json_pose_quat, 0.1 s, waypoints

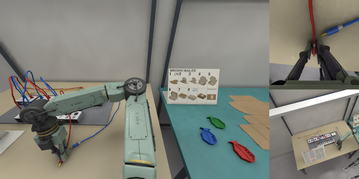R 417 343 22, -20 -5 -98, 20 -98 1, 14. Base. Camera 244 2 517, 82 3 -57, 3 -100 0
{"arm": {"position": [0.417, 0.343, 0.022], "rotation": [0.015, 0.990, 0.098, -0.102], "gripper": 0.014}, "base": [0.000, 0.000, 0.000]}

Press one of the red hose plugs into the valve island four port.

{"arm": {"position": [0.420, 0.348, 0.036], "rotation": [0.009, 0.990, 0.100, -0.103], "gripper": 0.000}}
